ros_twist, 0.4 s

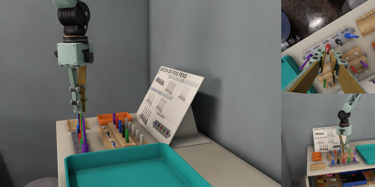R 576 -499 960, 0 0 -100, 80 -60 0, 15. Camera -449 -431 1223, 94 -28 -21, -29 -96 -1

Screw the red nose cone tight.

twist: {linear: {x: 0.000, y: 0.000, z: 0.000}, angular: {x: 0.00, y: 0.00, z: 1.57}}
gripper: {position: 0.015}
